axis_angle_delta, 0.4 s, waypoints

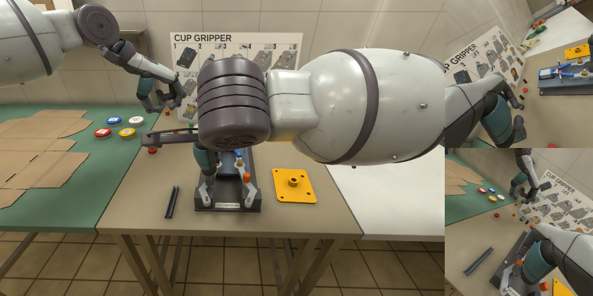R 600 40 72, 3 2 -100, 98 17 3, 0, tips 22 44 152, 26 72 155, 9 56 79. L 822 186 116, 1 0 -100, -57 82 0, 8, tips 24 -38 134, 26 -78 135, 8 -54 93. Base. Camera 263 2 394, 80 2 -60, 2 -100 0

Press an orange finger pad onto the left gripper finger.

right position: 0.1 0.0 0.1; rotation: -0.75 -0.63 0.18 0.3; thumb: 0.1 1.9 -0.7; index: 0.2 -2.1 -0.8; middle: 0.0 0.0 0.0
left position: 0.1 0.0 -0.1; rotation: -0.16 0.99 0.00 0.1; gripper: 0.8; thumb: 0.0 0.0 0.0; index: 0.0 0.0 0.0; middle: 0.0 0.0 0.0
